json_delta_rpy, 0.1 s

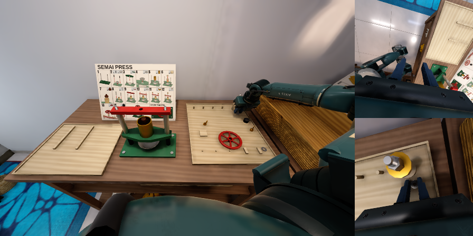R 465 -590 23, 34 -16 -93, -40 -92 1, 20. L 326 271 301, 0 0 -100, 91 -41 0, 42. Base. Head -24 42. Camera 106 -34 466, 68 -30 -67, -41 -91 0

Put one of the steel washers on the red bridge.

{"right": {"position": {"x": 0.8, "y": 1.8, "z": 10.0}, "grip": 0.15}}
